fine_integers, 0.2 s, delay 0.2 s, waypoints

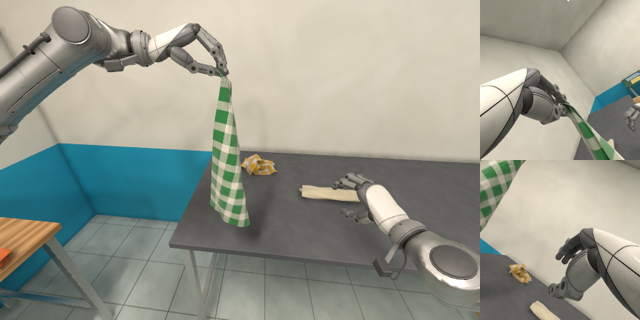R 569 -224 1061, 75 25 -62, 58 20 79, 50, tips 13 18 134, 25 84 135, 7 84 135, -11 84 132. L 612 105 1369, 26 -72 -64, -16 62 -77, 0, tips 19 -52 132, 28 -59 136, 6 -55 135, -12 -53 131. Base. Head 6 30. Camera 145 9 1415, 86 9 -50, 10 -99 0
56923,-22364,106106,14165,19868,9663,4977,1321,1764,13365,2461,8356,13537,672,8367,13527,-1117,8429,13159,61191,10503,136869,-3819,26674,-12391,0,1889,-5163,13216,2780,-5910,13601,606,-5544,13463,-1161,-5257,13144,0,0,0,1047,5239

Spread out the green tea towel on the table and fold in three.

56870,-22473,106110,14218,19931,9612,4963,1287,1765,13359,2480,8290,13537,675,8360,13529,-1123,8511,13154,60560,10702,136608,-1176,27825,-12625,0,2056,-7287,12163,2131,-4256,12878,578,-4955,13181,-1161,-5157,13144,-76,86,-1,1044,5245
